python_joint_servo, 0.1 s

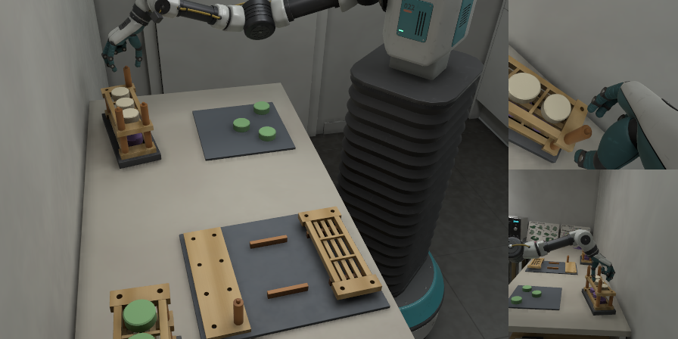R joints 49 51 55 33 -72 0, 512 -693 187, 3 -1 -100, 87 -49 3, 56, tips 15 11 124, 24 82 126, 6 82 125, -10 40 61, -21 39 56. Torso joints 401. Base. Camera 1413 499 912, -63 -49 -61, -62 79 1
arm.servo_j([0.852, 0.885, 0.952, 0.581, -1.260, 0.006])
arm.gripper.move(0.056)
arm.move_thumb(0.015, 0.011, 0.124)
arm.move_index(0.024, 0.082, 0.126)
arm.move_middle(0.006, 0.082, 0.125)
arm.move_ring(-0.010, 0.040, 0.061)
arm.move_little(-0.021, 0.039, 0.056)
torso.move(0.401)
base.move(0.000, 0.000, 0.000)

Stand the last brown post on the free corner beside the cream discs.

arm.servo_j([0.853, 0.899, 0.989, 0.606, -1.278, -0.004])
arm.gripper.move(0.057)
arm.move_middle(0.006, 0.083, 0.125)
arm.move_ring(-0.010, 0.040, 0.063)
arm.move_little(-0.021, 0.039, 0.058)
